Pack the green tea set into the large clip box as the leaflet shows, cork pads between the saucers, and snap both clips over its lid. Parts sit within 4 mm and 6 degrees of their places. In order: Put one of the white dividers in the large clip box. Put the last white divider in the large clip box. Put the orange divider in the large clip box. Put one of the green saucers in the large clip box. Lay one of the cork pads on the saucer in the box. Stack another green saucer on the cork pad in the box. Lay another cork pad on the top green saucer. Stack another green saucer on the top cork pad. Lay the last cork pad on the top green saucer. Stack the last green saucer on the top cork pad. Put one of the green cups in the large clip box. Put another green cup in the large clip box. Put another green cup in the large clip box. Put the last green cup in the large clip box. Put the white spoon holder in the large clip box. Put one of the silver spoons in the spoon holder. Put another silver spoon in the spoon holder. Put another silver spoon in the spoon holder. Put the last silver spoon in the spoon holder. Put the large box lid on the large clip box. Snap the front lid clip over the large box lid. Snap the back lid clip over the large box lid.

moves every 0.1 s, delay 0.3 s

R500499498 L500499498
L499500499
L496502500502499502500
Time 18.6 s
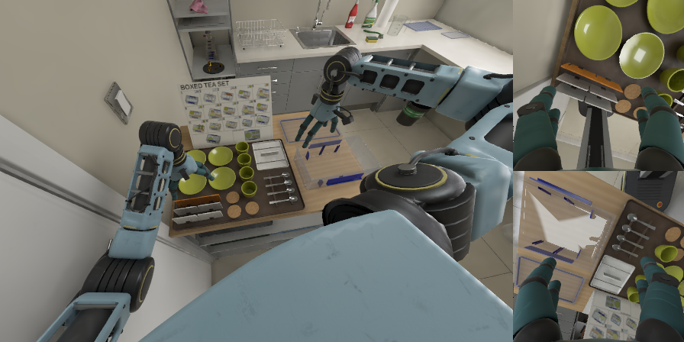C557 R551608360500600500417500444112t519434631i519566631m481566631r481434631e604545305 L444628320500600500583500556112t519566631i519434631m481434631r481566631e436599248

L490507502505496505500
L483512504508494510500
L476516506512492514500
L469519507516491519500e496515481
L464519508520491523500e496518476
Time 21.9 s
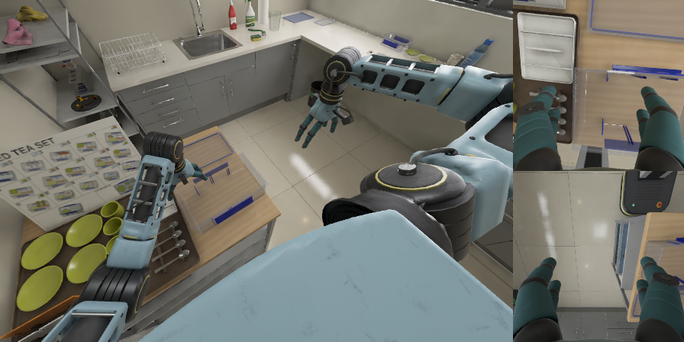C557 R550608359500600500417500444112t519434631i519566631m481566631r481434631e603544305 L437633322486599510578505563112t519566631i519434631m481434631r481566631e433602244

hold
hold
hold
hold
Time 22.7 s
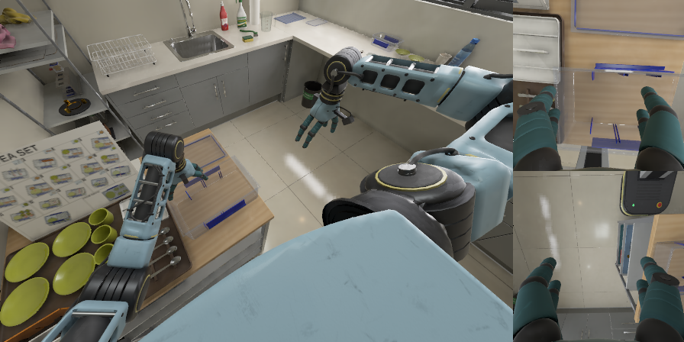C557 R551608360500600500417500444112t519434631i519566631m481566631r481434631e604544305 L437633323486599510578504563112t519566631i519434631m481434631r481566631e434602245

R500500498
R500503499e500504501 L500499499e500501502
R501507499e499508501 L501498499e500504504
R500510499e499513501 Le500508505
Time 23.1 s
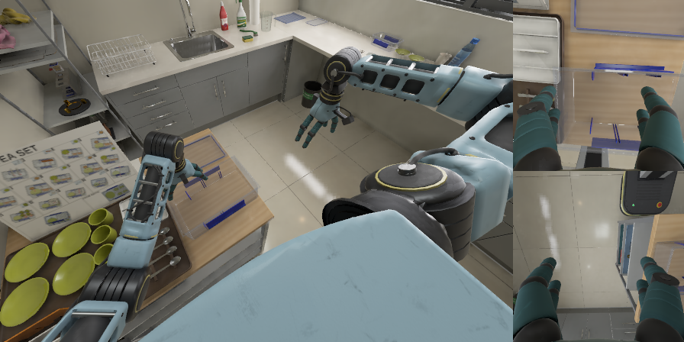C557 R551608360500600500417500444112t519434631i519566631m481566631r481434631e604544305 L437633323486599510578504563112t519566631i519434631m481434631r481566631e434602245

R499514498e500517501 Le500511506
R499517498e500520501 Le499513507
R499521498e500523501 Le499515508
R500523498e500525501 Le495514509
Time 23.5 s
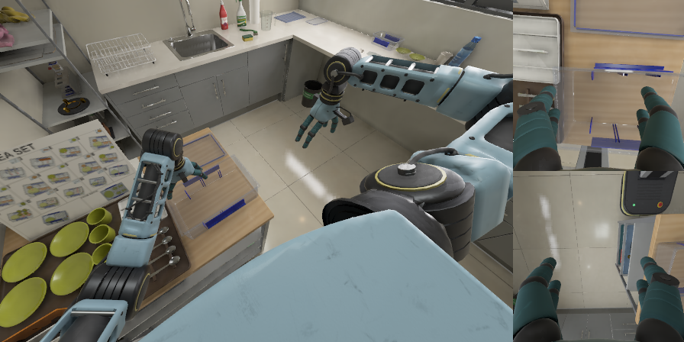C557 R551608360500600500417500444112t519434631i519566631m481566631r481434631e604544305 L437630323486599510578504563112t519566631i519434631m481434631r481566631e434601246

R500525499e500527501 Le481509510
R500525499e500527501 Le470502511
R500525499e499527501 Le466498510
R499523498e500526501 Le471497509
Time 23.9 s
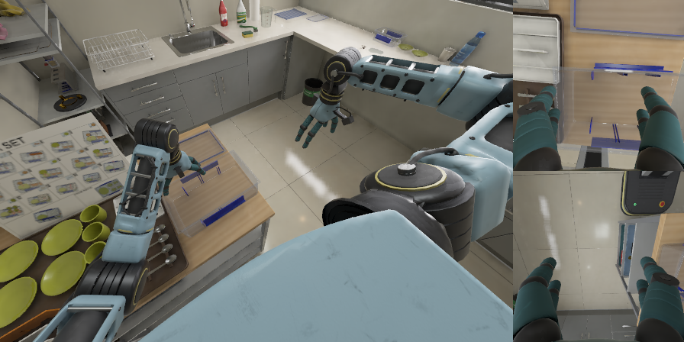C557 R551608360500600500417500444112t519434631i519566631m481566631r481434631e604544305 L438622323486598511578504563112t519566631i519434631m481434631r481566631e431598248

R500521498e500524501 Le477498508
R500518498e499521501 L499500498e483498507
R500515498e499517501 Le487499506
R500511499e499514502
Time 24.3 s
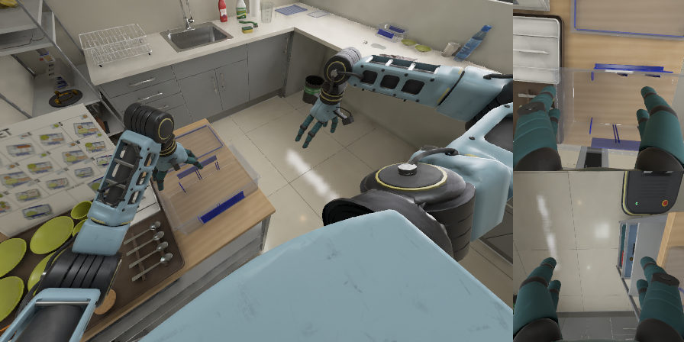C557 R551608360500600500417500444112t519434631i519566631m481566631r481434631e604545305 L438613323486598511578505563112t519566631i519434631m481434631r481566631e421590251

R500507499
hold
R500501498
hold
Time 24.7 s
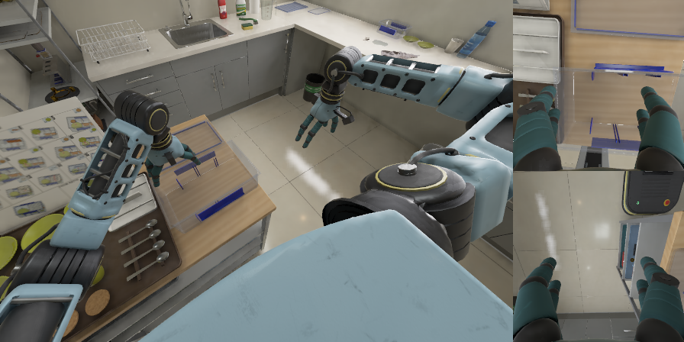C557 R551607360500600500417500444112t519434631i519566631m481566631r481434631e604545305 L437608323486598510578504563112t519566631i519434631m481434631r481566631e418585252

hold
hold
L500500500501500500500
L501497507506501502500
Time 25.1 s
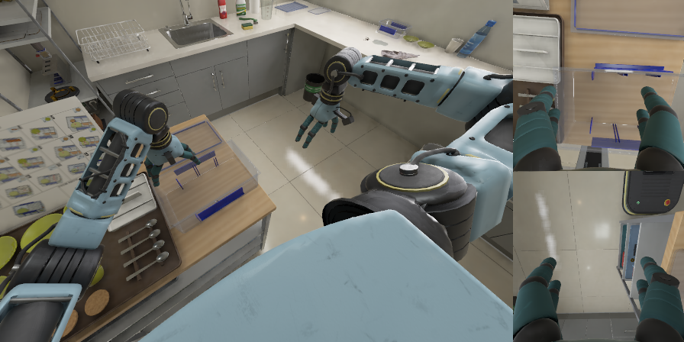C557 R551608360500600500417500444112t519434631i519566631m481566631r481434631e604545305 L437608323486599510578504563112t519566631i519434631m481434631r481566631e418585252

L503490519516504506500e495496500
L506478535530509512500e491494499
L508461548543515518500e484490497
L506439554553523526500e475485492
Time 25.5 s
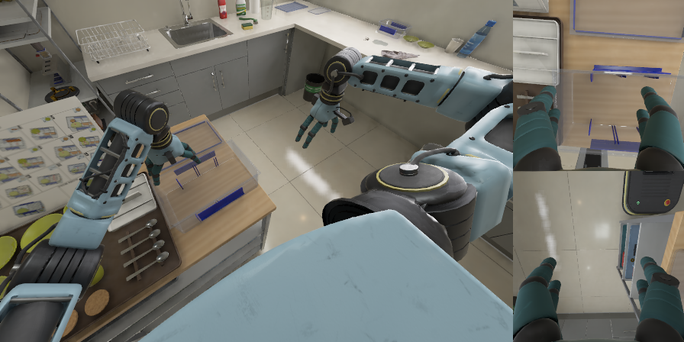C557 R551608360500600500417500444112t519434631i519566631m481566631r481434631e604545305 L438608326484597517578502562112t519566631i519434631m481434631r481566631e418585252

L494415551559532539500e461476484
L478396537559537554500e446465471
L469388516553538567500e438456458
L474395492544536574500e440452448
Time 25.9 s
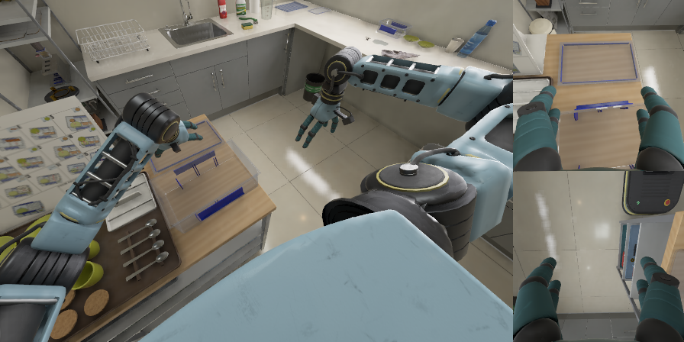C557 R551608360500600500417500444112t519434631i519566631m481566631r481434631e604545305 L438589344470566568591498542112t519566631i519434631m481434631r481566631e410579250

L486414474534532575500e448454441
L498439463525527570500e461459443
L505463462517521560500e472468448
L507481467511515546500e482476459
